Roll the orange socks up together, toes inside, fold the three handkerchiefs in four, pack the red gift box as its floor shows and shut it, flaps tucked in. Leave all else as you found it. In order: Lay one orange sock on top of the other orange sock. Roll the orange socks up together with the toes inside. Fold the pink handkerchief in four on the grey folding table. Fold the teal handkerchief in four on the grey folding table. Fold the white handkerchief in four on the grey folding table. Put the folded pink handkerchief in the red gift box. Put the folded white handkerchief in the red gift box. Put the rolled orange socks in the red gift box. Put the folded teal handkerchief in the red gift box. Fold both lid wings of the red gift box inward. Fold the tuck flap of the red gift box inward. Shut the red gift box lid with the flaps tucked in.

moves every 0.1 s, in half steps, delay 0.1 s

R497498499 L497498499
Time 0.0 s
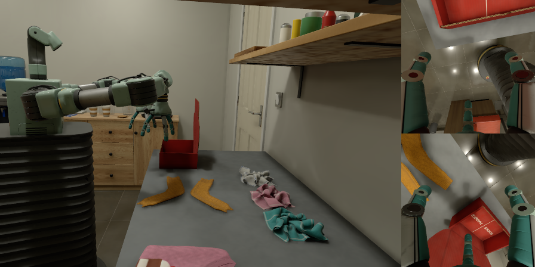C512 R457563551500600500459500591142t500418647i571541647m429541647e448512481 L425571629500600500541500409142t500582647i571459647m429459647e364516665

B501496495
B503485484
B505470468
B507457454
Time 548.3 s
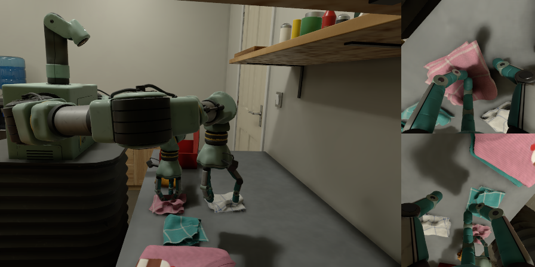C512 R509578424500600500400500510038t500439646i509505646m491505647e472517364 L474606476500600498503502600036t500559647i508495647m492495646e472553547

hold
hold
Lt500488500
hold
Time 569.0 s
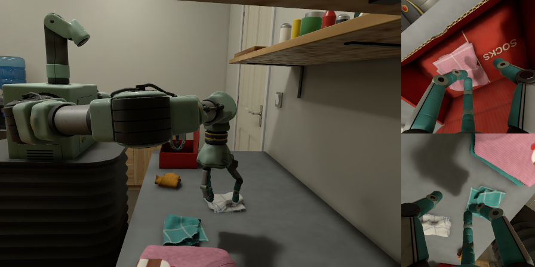C512 R509578424500600500401500510038t500439646i509505646m491505647e472517364 L473591606501600500493500600037t500560646i509495647m491495647e402530613

L496460486
L497466488
L497474488
L498482492
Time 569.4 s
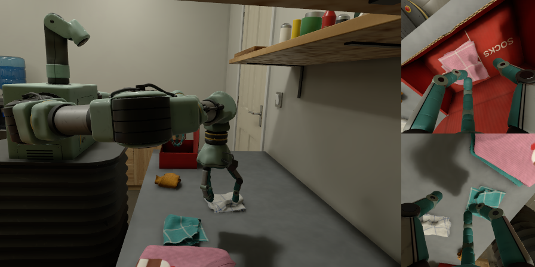C512 R509578424500600500401500510038t500439646i509505646m491505647e472517364 L472586604501600500493500600037t500560646i509495647m491495647e402529613

hold
hold
hold
hold
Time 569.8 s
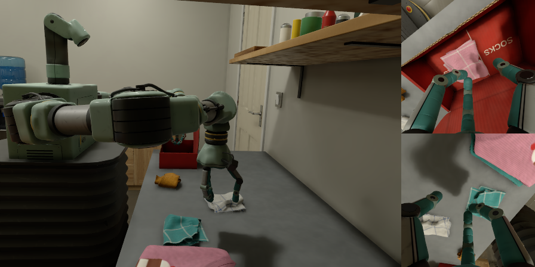C512 R509578424500600500401500510038t500439646i509505646m491505647e472517364 L472584603501600500493500600037t500560646i509495647m491495647e402529613

L497500499496500500500
L499502503491500500500
L500508504484500499500
L502512508478500499500
L502520510472500498500
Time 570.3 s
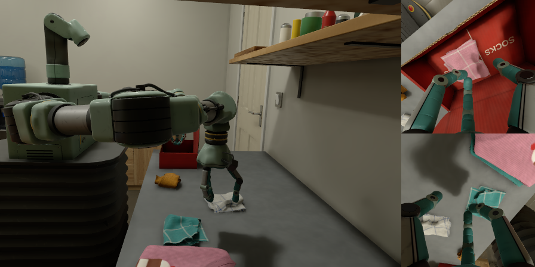C512 R509578424500600500401500510038t500439646i509505646m491505647e472517364 L472585604501600496493504600037t500560646i509495647m491495647e402529613

L503524512471500498500
L502530510471500498500
L503534505472500498500
L501536502475500499500
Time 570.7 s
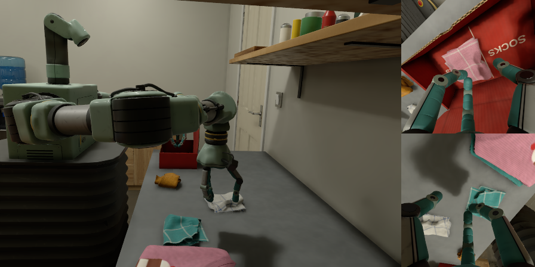C512 R509578424500600500401500510038t500439646i509505646m491505647e472517364 L473588605501599483493517598037t500560646i509495647m491495647e402530613

L502538499479500497500
L501538497484500499500
L500538496488500499500e513504499
L500532487493500499500e514504498
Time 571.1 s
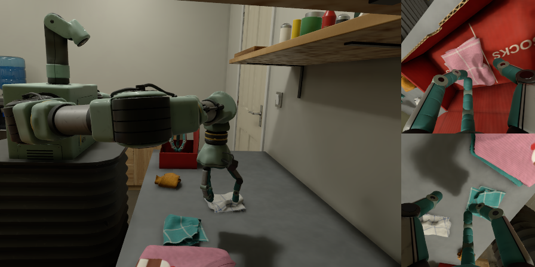C512 R509578424500600500401500510038t500439646i509505646m491505647e472517364 L474594605502595470493530595037t500560646i509495647m491495647e403532612

L501524478
L501514469
L500506462
L500500458
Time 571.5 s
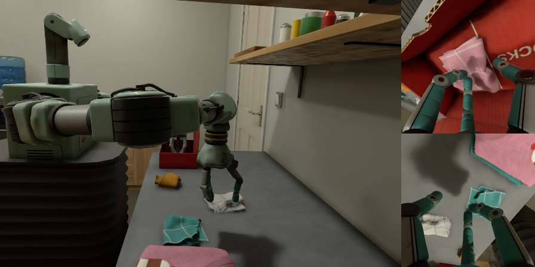C512 R509578424500600500401500510038t500439646i509505646m491505647e472517364 L474600603502594466493534594037t500560646i509495647m491495647e403533612

L500498458
L501496460
L500496462
L501496469
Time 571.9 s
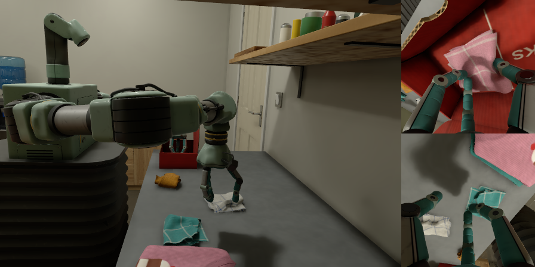C512 R509578424500600500401500510038t500439646i509505646m491505647e472517364 L474600597502594466493534594037t500560646i509495647m491495647e403533612

L500496476
L499496483
hold
hold
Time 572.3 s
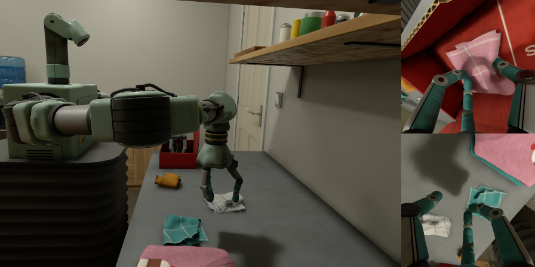C512 R509578424500600500401500510038t500439646i509505646m491505647e472517364 L475600593502594466493534594037t500560646i509495647m491495647e403533612

hold
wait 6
R496498497500494500500 L497490504502500499500
R496500495500488500500 L497482508504500500500
R494500496502478499500 L498468510509500500500
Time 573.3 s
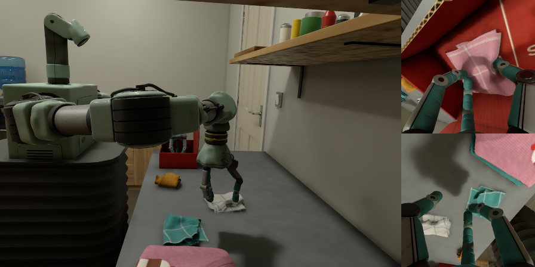C512 R509578424499600500400500509038t500439646i509505646m491505647e472517364 L474600593502594466493534594037t500560646i509495647m491495647e403533612

R492500497502468499500 L498454505513500500500
R492500497502460499500 L497436499518500500500
R492500497500462500500 L497436493519500502500
L497452493
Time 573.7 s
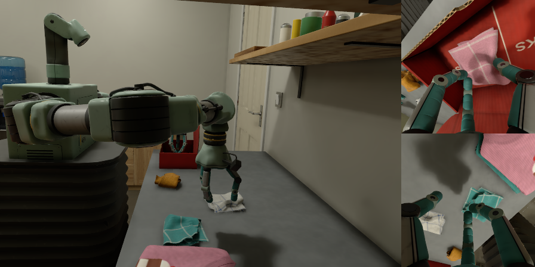C512 R508578424500600500400500492038t500439646i509505646m491505647e471516364 L474593594502596473493527596037t500560646i509495647m491495647e403531612

hold
hold
L499494498502500499500
hold
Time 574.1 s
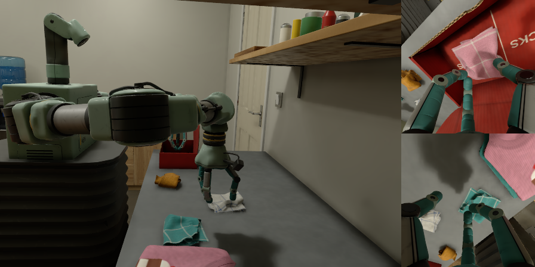C512 R508578424500600500401500484038t500439646i509505646m491505647e471516364 L474589593501597477493523597037t500560646i509495647m491495647e403530612

hold
hold
R496498497500494500500 L497486495504500500500
R495498498500486500500 L497474488507500501500
R493498499500476500500 L497456479513500500500
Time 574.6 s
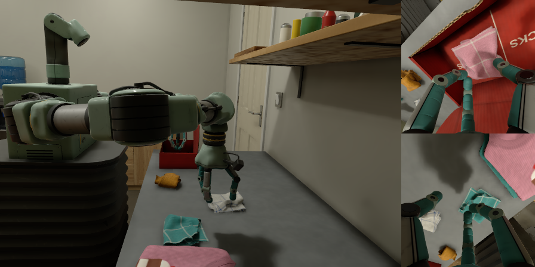C512 R507578424500600500401500483038t500439646i509505646m491505647e471516364 L474588593501598478493522597037t500560646i509495647m491495647e403530612

R491500500502468499500 L497444470516500501500
R490500498502460499500 L497442461518500500500
R488500499502454499500 L499448452518500500500
R487500500499450498500 L501460442516500501500
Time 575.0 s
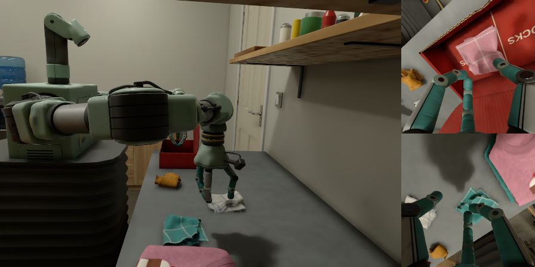C512 R507578424500600500405500469038t500439646i509505646m491505647e471516363 L474582590501599485493515599037t500560646i509495647m491495647e404528612

R487500500499448498500 L503468430514500502500
R487500500500448500500 L503476421512500501500
R485500501500448500500 L505480412512500501500
R484500499500448500500 L504484405511498499500
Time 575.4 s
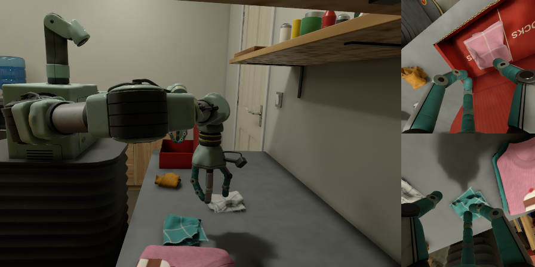C512 R505579425500600500417500445038t500439646i509505646m491505647e470514363 L474576581500600493493507600037t500560646i509495647m491495647e409527611

R482502500500448500500 L503486399509498500500
R484502499500448500500 L505488398507498501500
R483502501500448500500 L506490400
R485502501502450499500 L506492404503498501500
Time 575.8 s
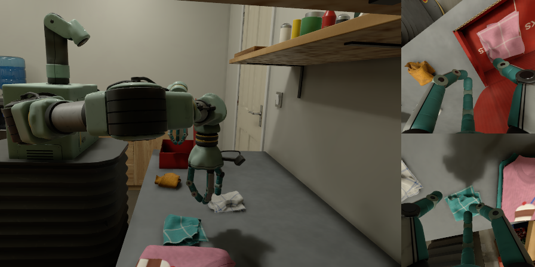C512 R503579425500600500435500424038t500439646i509505646m491505647e470514363 L475574566500600499492501600037t500560646i509495647m491495647e419526608

R485502501500450500500 L505496407
R484502499500448500500 L508498410
R483502501500448500500 L513498410500498500500e575500458
R483502501500448500500 L518500412e577498453
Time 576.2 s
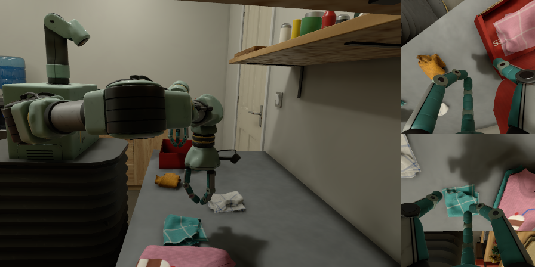C512 R501580425500600500455500411038t500439646i509505646m491505647e469513362 L477574553500600500491500600037t500560646i509495647m491495647e430526603

R483502501500448500500 L521502413500498500500
R485504501500448500500 L526502415
R485504501500448500500 L529504416499498498500
R483504501500448500500 L531504419
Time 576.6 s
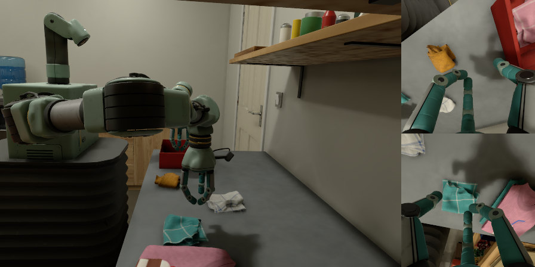C512 R499581425500600500482500402038t500439646i509505646m491505647e469512362 L480574540500600500490500600037t500560646i509495647m491495647e442526596

R483502501500448500500 L533504420500498500500
R484502503500450500500 L532504423500498500500
R484502503502450499500 L533506425500498500500
R484504503502448499500 L535506428499496498500
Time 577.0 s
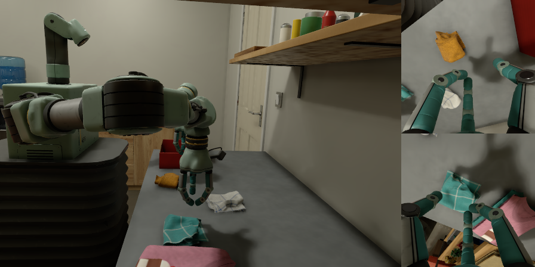C512 R496581425500600500510500400038t500439646i509505646m491505647e469511362 L485575527500600500489500599037t500560646i509495647m491495647e453527587

R484504503500448500500 L537506432
R483504501500448500500 L540508435499496498500
R484504503500448500500 L544510438
R484504503500448500500 L550512441500496500500
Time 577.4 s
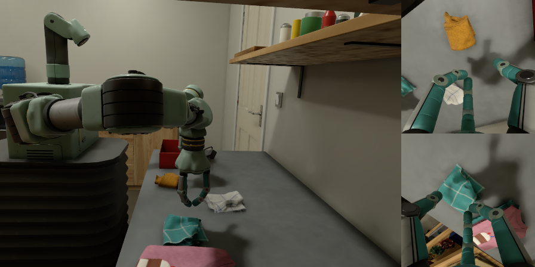C512 R494582426500600500537500407038t500439646i509505646m491505647e468511361 L490577516500600500487500599037t500560646i509495647m491495647e461528577

R484504503500450500500 L552512442
R484504503500450500500 L556514445500496500500
R484504503500448500500 L556516445
R485504505500448500500 L557516447499496498500
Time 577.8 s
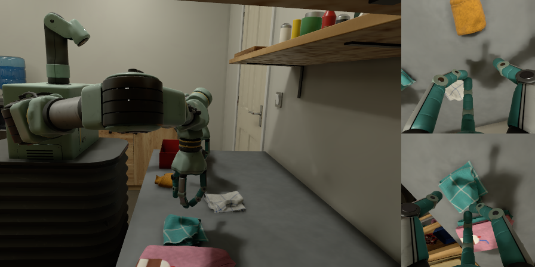C512 R492584426500600500563500423038t500439646i509505646m491505647e468510361 L500579506500600500485500599037t500560646i509495647m491495647e467529567

R485504505500448500500 L556516449
R485504505500448500500 L553516453499496498500
R484504503500448500500 L549516455
R482504504500448500500 L546516456
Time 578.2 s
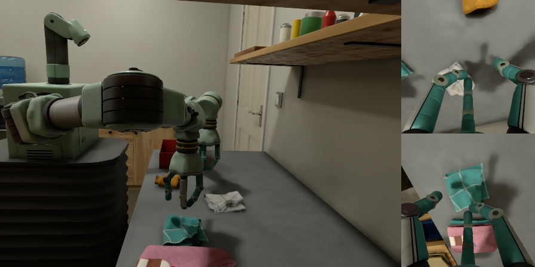C512 R490585427500600500582500443038t500439646i509505646m491505647e468510362 L509582498500600500484500599037t500560646i509495647m491495647e472530557

R482504504500448500500 L544518457500498500500
R482504504500448500500 L540518459500498500500
R482506504500450500500 L538518462
R485506505500452500500 L533518467499498498500
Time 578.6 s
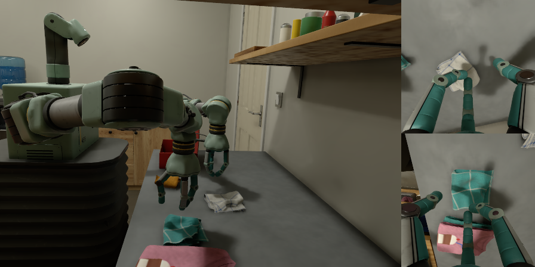C512 R487586427500600500595500468038t500439646i509505646m491505647e468509362 L516585491499600500482500598037t500560646i509495647m491495647e475531548

R485506505500456500500 L528516471499498498500
R486504504500464500500 L522514476
R488502503500472500500 L517510483
R492500502500482500500 L508506489
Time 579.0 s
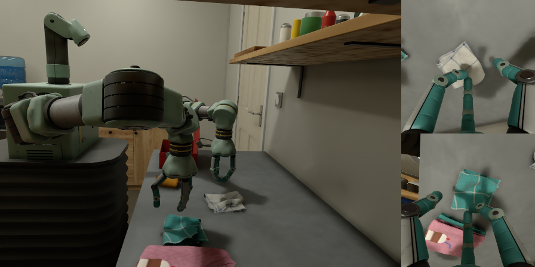C512 R485587428500600500600500492038t500439646i509505646m491505647e468509362 L521588486500600500481500598037t500560646i509495647m491495647e477533541

hold
hold
hold
hold
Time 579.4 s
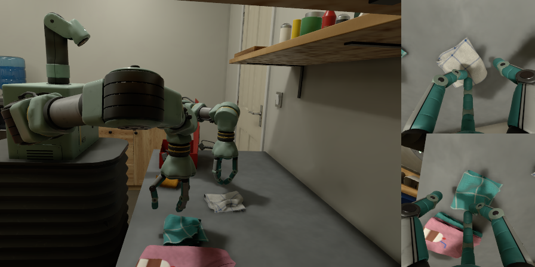C512 R485587428500600500600500500038t500439646i509505646m491505647e468509362 L522589484500600500481500598037t500560646i509495647m491495647e477533539

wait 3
L495496504
hold
L497496504500498500500
hold
hold
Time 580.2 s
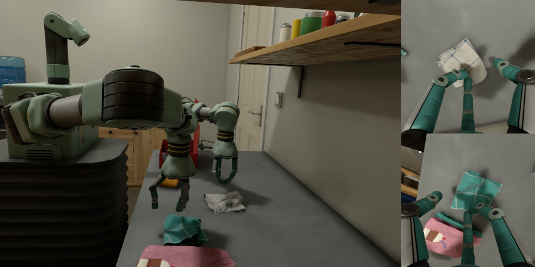C512 R485587428500600500600500500038t500439646i509505646m491505647e468509362 L522589485500600500481500598037t500560646i509495647m491495647e477533539

hold
L498504501
L500510500
L501520497
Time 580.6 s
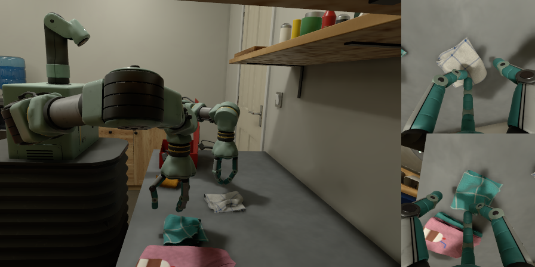C512 R485587428500600500600500500038t500439646i509505646m491505647e468509362 L522589485500600500480500598037t500560646i509495647m491495647e477533539

L503528496499498498500
L502534495
L502540495497498499500
L502542495
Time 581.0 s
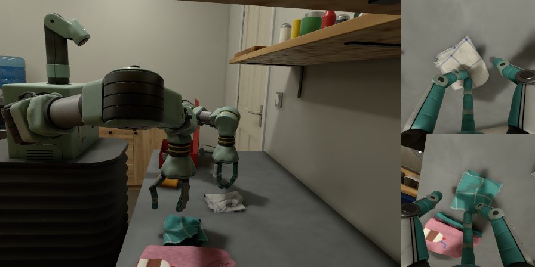C512 R485587428500600500600500500038t500439646i509505646m491505647e468509362 L523593484500600500480500598037t500560646i509495647m491495647e477536538

L503544496
L501542497
L499538498
L498530501
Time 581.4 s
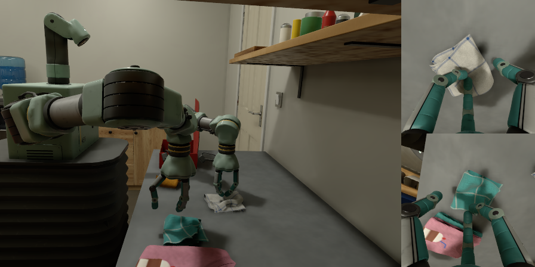C512 R485587428500600500600500500038t500439646i509505646m491505647e468509362 L524601483500600499479501598037t500560646i509495647m491495647e477541537

L498524501
L498514501
hold
hold
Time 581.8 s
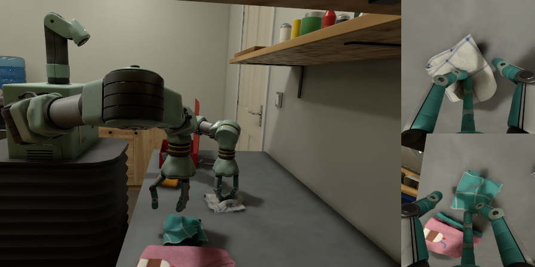C512 R485587428500600500600500500038t500439646i509505646m491505647e468509362 L524605483500600499479501598037t500560646i509495647m491495647e477544536

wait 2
L496498502
L496500502
hold
L496502502
L496502502
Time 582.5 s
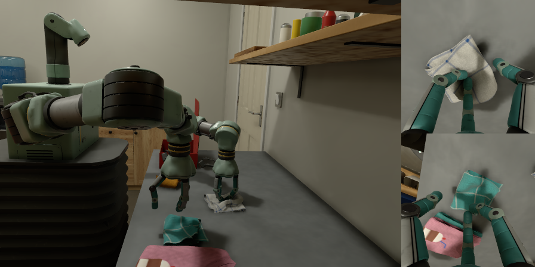C512 R485587428500600500600500500038t500439646i509505646m491505647e468509362 L524605483500600499479501598037t500560646i509495647m491495647e477544536

L496502502499498498500
L498502501
L498502501
L498504501
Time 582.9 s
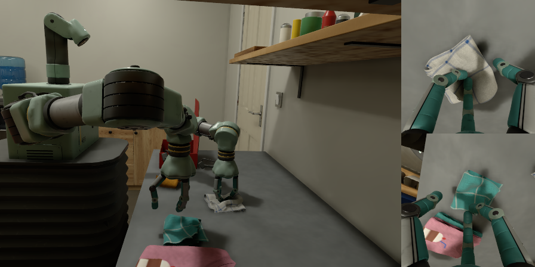C512 R485587428500600500600500500038t500439646i509505646m491505647e468509362 L524606483501600499479501598037t500560646i509495647m492495647e477545536

L496504502
L498498501
hold
L497498504
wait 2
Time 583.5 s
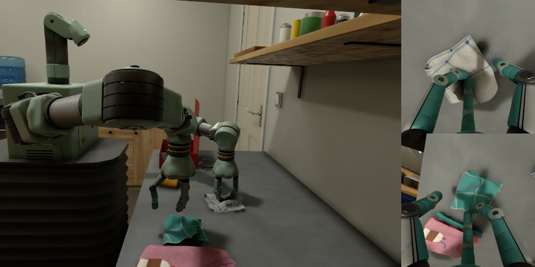C512 R485587428500600500600500500038t500439646i509505646m491505647e468509362 L524606482501600499479502598036t500560646i508496646m492495646e477545536

hold
hold
L499498503499502503500
hold
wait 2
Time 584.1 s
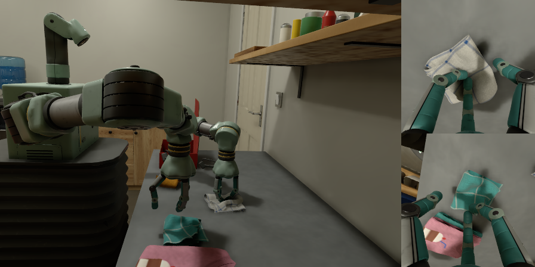C512 R485587428500600500600500500038t500439646i509505646m491505647e468509362 L524606483500600498479502598037t500560646i508495646m492495647e477545536

hold
Lt500487500
L496500502
hold
hold
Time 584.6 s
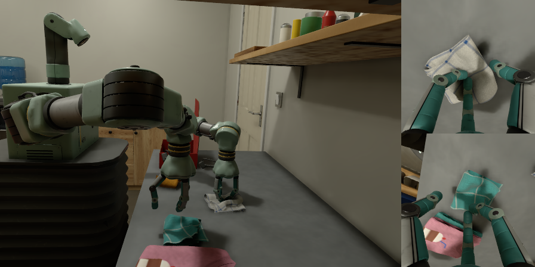C512 R485587428500600500600500500038t500439646i509505646m491505647e468509362 L524606483500600498479502598030t500550646i508495646m492495647e477545536

hold
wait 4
Lt500489500
hold
Lt500489500
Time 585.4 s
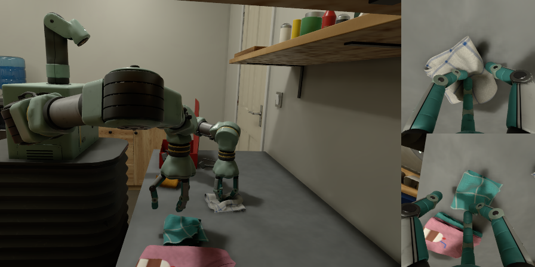C512 R485587428500600500600500500038t500439646i509505646m491505647e468509362 L524606483500600498480502598025t500542647i508495646m492495647e477545536

hold
hold
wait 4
Lt500492500
hold
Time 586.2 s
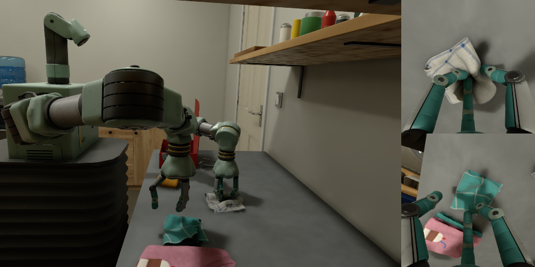C512 R485587428500600500600500500038t500439646i509505646m491505647e468509362 L524606483500600498480502598020t500534646i508495646m492495647e477545536

Lt500491500
Lt500494500
hold
hold
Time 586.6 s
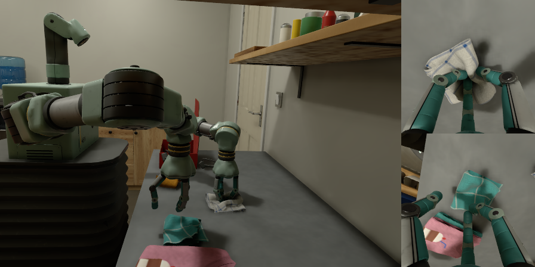C512 R485587428500600500600500500038t500439646i509505646m491505647e468509362 L524606483500600498479502598013t500525647i508495646m492495647e477545536

hold
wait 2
Lt500495500i496502500m504503500
hold
Lt500494500i496502500m504503500
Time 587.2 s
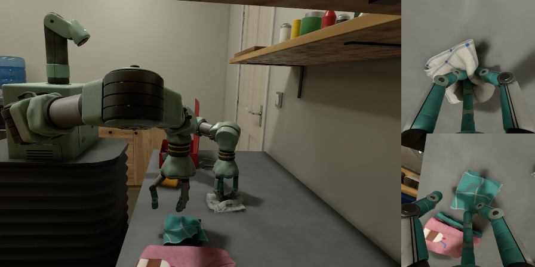C512 R485587428500600500600500500038t500439646i509505646m491505647e468509362 L524606483500600498480502598009t500521647i507496647m493496647e477545536

Lt500494500i495503500m505503500
Lt500494499i494503499m506503499
Lt500494500i493503499
Lt500493499i497501498m503502498
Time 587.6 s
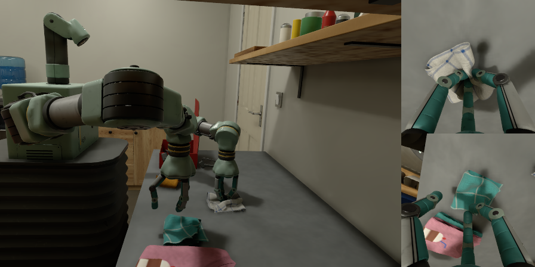C512 R485587428500600500600500500038t500439646i509505646m491505647e468509362 L524606483500600498480502598003t500516647i506497649m495497648e477544536

Lt500494497i491505495m508504495
L499502503t500488493i483510489m517510489
Lt500482490i476514483m524514483
Lt500481490i474514481m526514481
L496500502
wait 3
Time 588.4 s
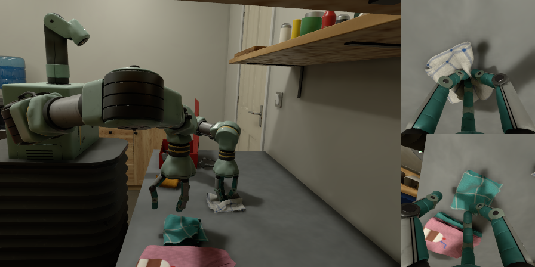C512 R485587428500600500600500500038t500439646i509505646m491505647e468509362 L524606483500600498479502598001t500515647i505498648m495498648e477544536

L498492501
L498486501502500499500
L498476501
L497466499504500498500
L496456500
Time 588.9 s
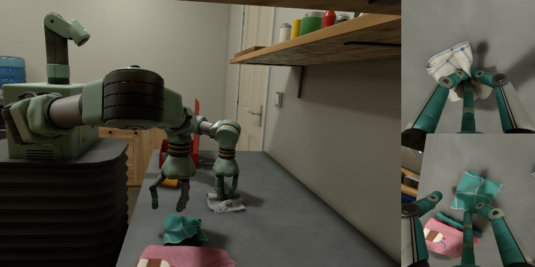C512 R485587428500600500600500500038t500439646i509505646m491505647e468509362 L524604483500600499479501598001t500515647i505498648m495498648e477543536

L496450500
L493448503
L491446504
L489446505500502500500
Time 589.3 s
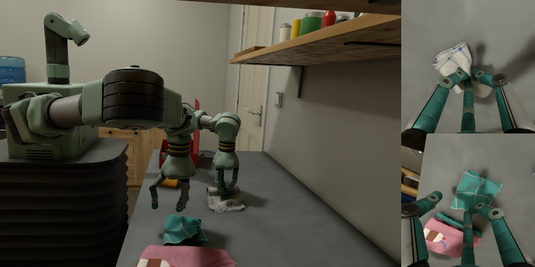C512 R485587428500600500600500500038t500439646i509505646m491505647e468509362 L524597483500600500479500598001t500515647i505498648m495498648e477539536

L487446506
L486446507
L483448506500502500500
L481448507500504500500
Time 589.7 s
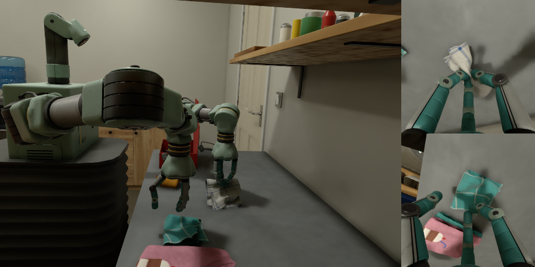C512 R485587428500600500600500500038t500439646i509505646m491505647e468509362 L522590483500600500480500598001t500515647i505498648m495498648e478534538

L479450508
L478450510500504500500
L476452511
L476454511500504500500
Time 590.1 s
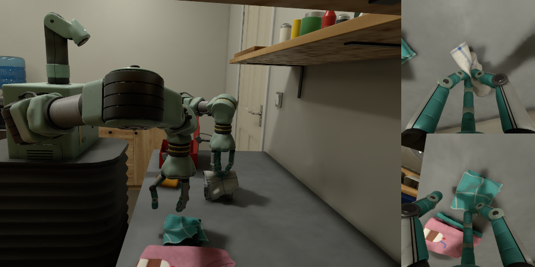C512 R485587428500600500600500500038t500439646i509505646m491505647e468509362 L519582484500600500482500598001t500515647i505498648m495498648e477529540

L476458511
L480466509
L482474509500502500500
hold
